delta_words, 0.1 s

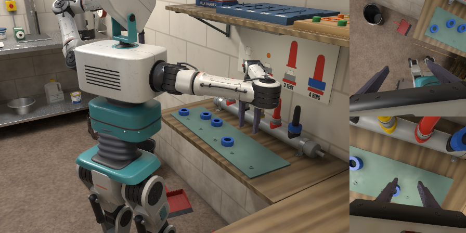R 305 628 1251, 1 100 0, 60 -1 -80, 66. L -218 393 1567, 0 100 0, 85 0 -53, 128. Base. Camera 718, 0 42 91, 100 1 0

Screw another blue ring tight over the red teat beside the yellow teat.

R left 47 down 16 away 4 ccw 14 tipleft 1 L right 0
